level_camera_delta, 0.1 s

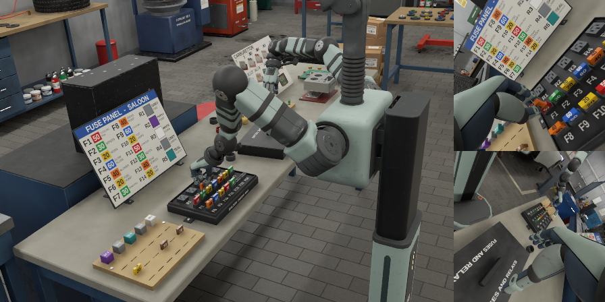R 146 724 1950, 0 100 0, -39 0 -92, 81, tips 13 -10 103, 18 89 104, 3 90 105, -11 90 102. L -131 817 1420, -4 100 1, 88 4 -48, 2, tips 12 -31 104, 20 -46 105, 5 -47 105, -8 -35 47. Base. Camera 920, -3 44 90, 100 6 0

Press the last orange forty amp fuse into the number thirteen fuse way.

R500500500 L532500542500500500498t502485493i498509497m500508496r500500500
